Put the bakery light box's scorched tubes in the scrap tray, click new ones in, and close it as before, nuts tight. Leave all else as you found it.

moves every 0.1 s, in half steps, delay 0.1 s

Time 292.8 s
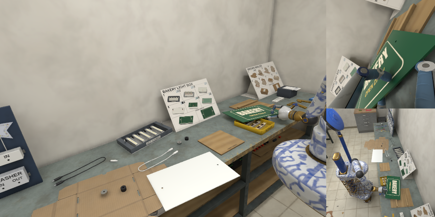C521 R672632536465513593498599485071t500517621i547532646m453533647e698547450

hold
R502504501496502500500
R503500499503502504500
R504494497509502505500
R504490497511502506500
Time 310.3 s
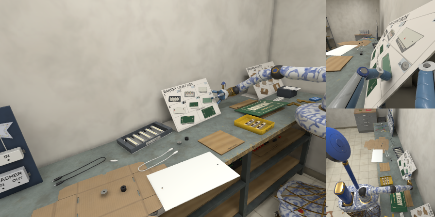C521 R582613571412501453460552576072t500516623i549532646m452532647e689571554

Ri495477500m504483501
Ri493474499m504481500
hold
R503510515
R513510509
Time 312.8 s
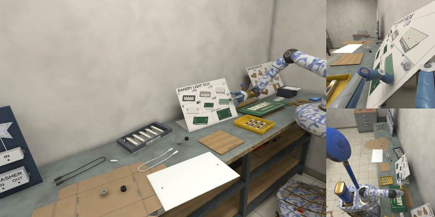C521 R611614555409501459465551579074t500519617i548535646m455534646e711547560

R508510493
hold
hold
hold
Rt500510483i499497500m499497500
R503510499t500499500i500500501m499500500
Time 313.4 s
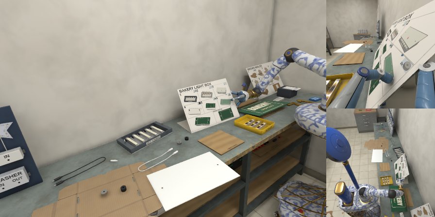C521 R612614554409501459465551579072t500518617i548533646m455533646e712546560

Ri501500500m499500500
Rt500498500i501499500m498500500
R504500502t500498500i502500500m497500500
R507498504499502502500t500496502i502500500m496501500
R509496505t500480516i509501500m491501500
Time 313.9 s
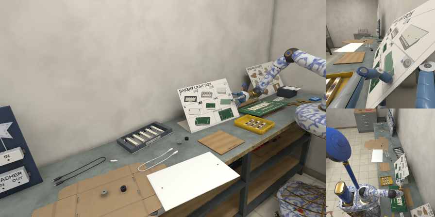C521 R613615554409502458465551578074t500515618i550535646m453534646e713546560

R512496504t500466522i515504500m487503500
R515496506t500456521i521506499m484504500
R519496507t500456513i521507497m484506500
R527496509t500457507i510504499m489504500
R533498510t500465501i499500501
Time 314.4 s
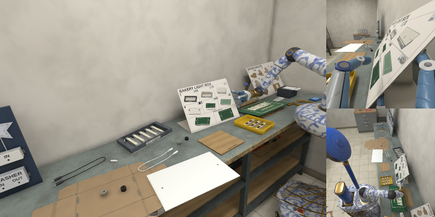C521 R617614556409501459465551579121t500461647i576543644m432541646e715545560

R535498511t500473499i494498502
R536498514t500479499
R537500515t500485500i498499501
R541500517
R543498518
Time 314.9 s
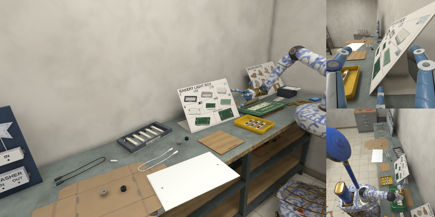C521 R626613559409501459466551579142t500421647i572541646m429541647e721543561

R539498516
R523500507
R506500501
R500500500
hold
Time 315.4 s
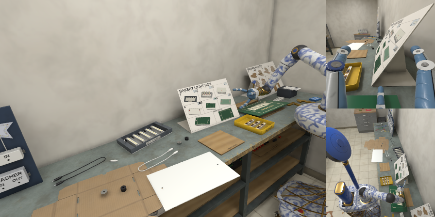C521 R634613562409501459465551579142t500418647i571541647m429541647e725543561

R501498498t500503500i497499500m502498500
R506492488t500508500i492496500m507495500
R515486476t500512500i490494500m510494500
R517484471t500510500i491495500m510495500
R516484473t500507500i491495500m510495500
R509490482t500505500i491495500m510495500
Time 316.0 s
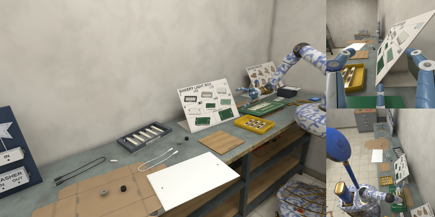C521 R636611558409501460466551579123t500430647i560535647m440535647e727539559

Rt500505500i491495500m509494500
Rt500506500i491495500m509494500
Rt500507500i491495500m509494500
Rt500508500i491495500m510494500
Rt500508500i491494500m510494500
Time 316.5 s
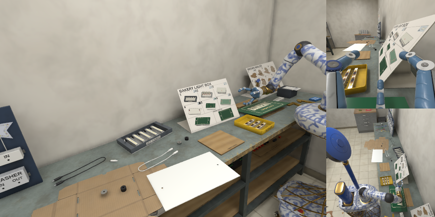C521 R637609556409501459465551579096t500440647i547527647m454526647e728537559

Rt500508500i490494500m510494500 B500501500
Rt500508500i490494500m511494500 B499505500
R500500500t500508499i489494499m511494499 B499509500
Rt500511499i490494499m505497499 B498513500
Rt500512500i495497500m505497500 B497517500
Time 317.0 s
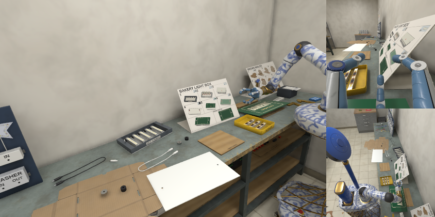C521 R636609555409501459465551579067t500452647i534520647m468518647e726537558

Rt500512500i496498500 B497521500
Rt500505500i499499500m501500500 B496524501
Rt500510497i484491494m515491494 B495528501
Rt500502500i499499500m501499500 B495531500
Rt500503499i497498499m503498499 B495534500
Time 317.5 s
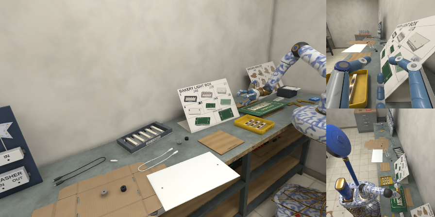C521 R628609548409501459465551578046t500467646i526515646m474515646e717537550

Rt500500501i507504502m494504502 B494538500
Rt500501501 B493541500
B493543501
B493545501
B493547500
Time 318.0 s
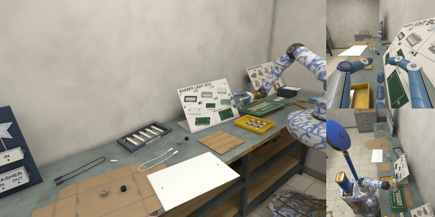C521 R611609534409501459465551579041t500471646i524514646m476514646e700537536

B492550500
B491551501
B491552501
B492553501
B492554500
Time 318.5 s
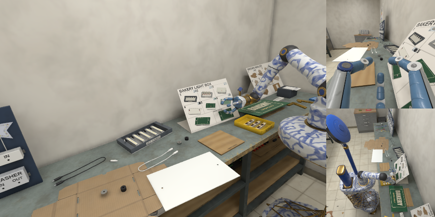C521 R588609515409501459465551578042t500471647i525514646m475515646e679537518

B491554500
B491554501
B491554501
B492554501
B492553501
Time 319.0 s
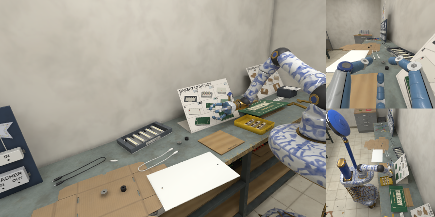C521 R567609497409501458465551578042t500471647i525514646m475515646e655537499

B492552500
B492551500
B492549501
B492546501
B493544500
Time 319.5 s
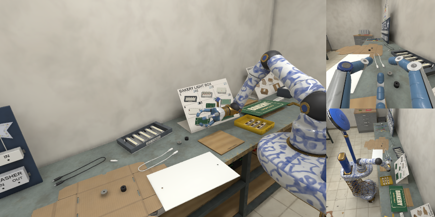C521 R544609478409501458465551578042t500471647i525514646m475515646e633537481

B493543500
B493540500
B494537501
B495534501
B495530500
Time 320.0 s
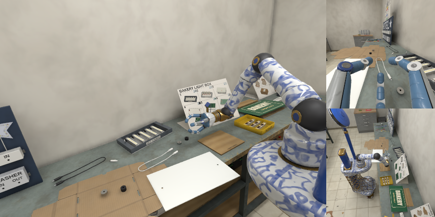C521 R524609461409501458464551578042t500471647i525514646m475515646e615537466

B496527500
B496523500
B497520500
B497516500
B498512500
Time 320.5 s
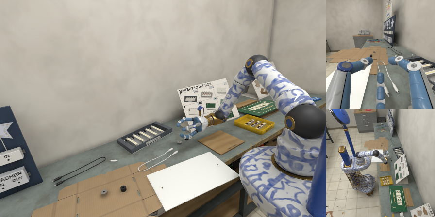C521 R513609452409501458464551578042t500471647i525514646m475515646e604537456

B499508500
B500504500
B500505500
B501513500
B503525500
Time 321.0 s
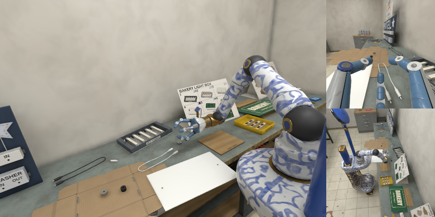C521 R510609450409501458464551578042t500471647i525514646m475515646e601537454

B504536500
B505544500
B505548500
B505549500
B505547500
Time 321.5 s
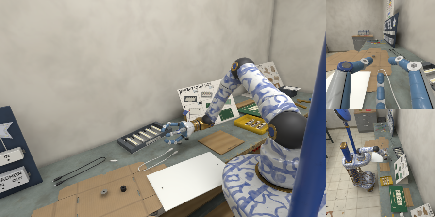C521 R491609441409501458464551578042t500471647i525514646m475515646e582537445

B505540500
B504530500
B502518500
hold
hold
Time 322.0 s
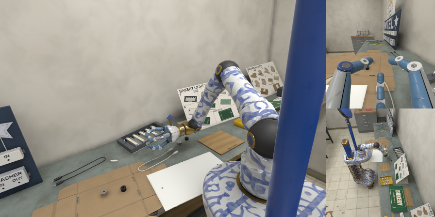C521 R474609433409501458465551578042t500471647i525514646m475515646e565537437

hold
hold
hold
hold
R503498515514498482500
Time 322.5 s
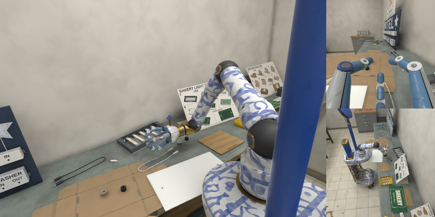C521 R474609433409501458464551578042t500471647i525514646m475515646e565537437

R506494531530496466500
R509492543535494460500
R508494552535492460500
R510496562535490460500
R511500569537488461500
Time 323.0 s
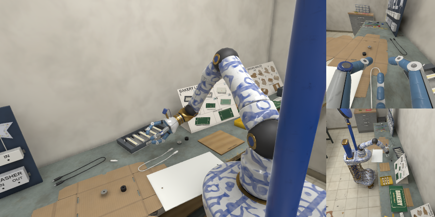C521 R476609440415531458472542587042t500471647i525515646m475515646e559522428

R509504577539486462500
R507508581539486462500
R505514584539484462500
R504520586539482462500
R501526587539478462500
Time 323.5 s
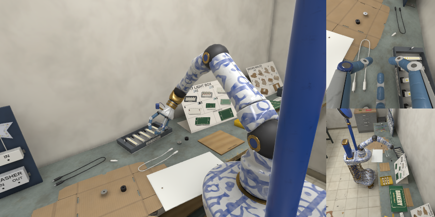C521 R479612464442575468470517594042t500471647i525515646m475515646e548520423

R499532588539476462500
R497538587540472463500
R495540581540470463500
R496538568541466461500
R494534554538466463500
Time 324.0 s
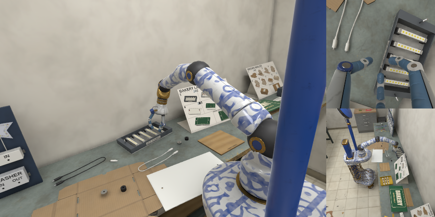C521 R480621486474596487452499588042t500471647i525515646m475515646e531535426

R496520529524478476500
hold
R500504500
hold
hold
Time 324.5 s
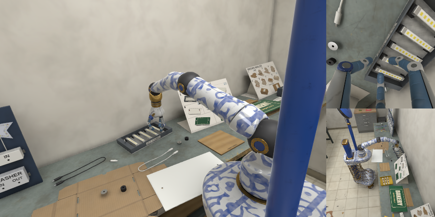C521 R480626496495600505435493576042t500471647i525515646m475515646e524543425

hold
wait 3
R501500498
hold
R501500498
hold
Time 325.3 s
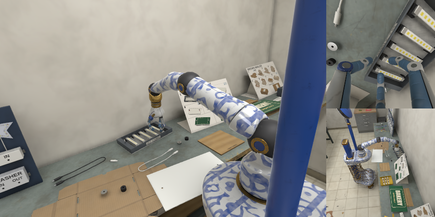C521 R480627496495600505435493576042t500471647i525515646m475515646e524542425

hold
R501518498
R501536498
R501540498
R501536498
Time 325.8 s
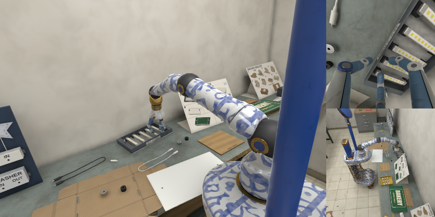C521 R480631495495600505435493576042t500471647i525515646m475515646e523544425

R500530500
R500524500
R505514496
R508506489503502499500
R506500485502504501500
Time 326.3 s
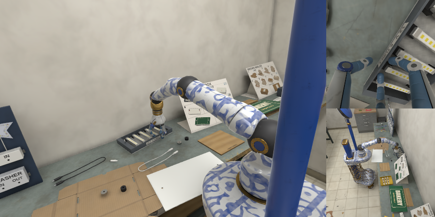C521 R481638494495600505435493576042t500471647i525515646m475515646e523546426

R502500483500506500500
R502500483498508499500
R503500481498510499500m501497500
R502500479500510500500i500497501m502494500
R503500477500508500500m504492499
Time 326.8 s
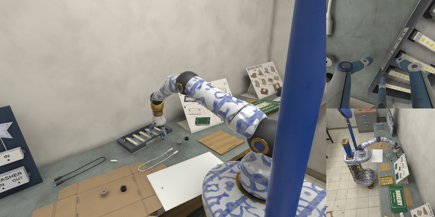C521 R482638491496600506440493580047t500471647i525518646m472522647e522541423

R505500473498508499500i500494500m505487498
R503502472496510498500i499493499m507483497
R504502471496510498500i501489499m508481497
R504502471498508499500i501489499m509479496
R504502475497506501500i501488499m510477495
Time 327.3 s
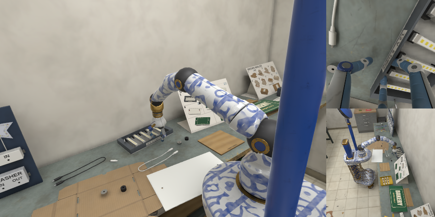C521 R482638487496600507447492585051t500471647i524521647m470527648e521537420

R504502480i500489498m511475494
R504502484496502498500i500489498m512475493
R502500488i501488498m513478493
R501494494i501489498m512478493
R499484497498502499500m510478493
